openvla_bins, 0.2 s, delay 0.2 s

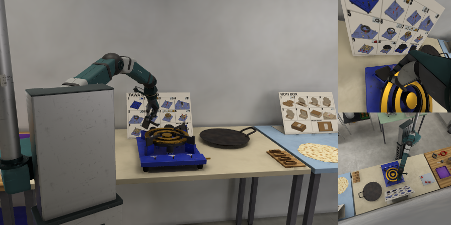R -114 42 1698, -27 96 2, 53 13 84, 0, tips 16 35 124, 16 54 125, 7 45 63. Base. Camera 1464, 3 -97 -26

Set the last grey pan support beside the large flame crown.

127 131 128 128 123 126 1 128 128 128 128 128 128 128 128 128 128 128 128
